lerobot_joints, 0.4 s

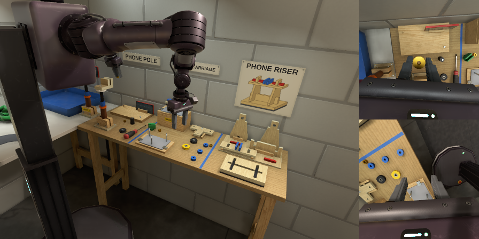R joints 108 63 -128 115 -66 -2 -129, 401 -299 211, 0 0 -100, -100 5 0, 50. L joints 106 75 -110 122 -74 -14 146, 452 321 294, 30 5 -95, 19 -98 0, 27. Torso joints 874. Base. Camera -202 -889 649, 64 63 -44, 72 -70 5
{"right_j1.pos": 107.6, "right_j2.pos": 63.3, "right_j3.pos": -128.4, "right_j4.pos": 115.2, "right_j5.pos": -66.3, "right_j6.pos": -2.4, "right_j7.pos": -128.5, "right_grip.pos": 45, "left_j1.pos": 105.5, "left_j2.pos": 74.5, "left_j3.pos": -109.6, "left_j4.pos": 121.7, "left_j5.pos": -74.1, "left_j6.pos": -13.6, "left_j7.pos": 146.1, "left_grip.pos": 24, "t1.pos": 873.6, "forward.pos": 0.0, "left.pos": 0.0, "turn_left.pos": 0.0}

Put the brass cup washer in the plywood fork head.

{"right_j1.pos": 107.6, "right_j2.pos": 63.1, "right_j3.pos": -128.3, "right_j4.pos": 114.9, "right_j5.pos": -66.3, "right_j6.pos": -2.3, "right_j7.pos": -128.6, "right_grip.pos": 45, "left_j1.pos": 110.6, "left_j2.pos": 81.9, "left_j3.pos": -104.1, "left_j4.pos": 134.4, "left_j5.pos": -83.1, "left_j6.pos": -7.6, "left_j7.pos": 147.2, "left_grip.pos": 0, "t1.pos": 873.6, "forward.pos": 0.0, "left.pos": 0.0, "turn_left.pos": 0.0}
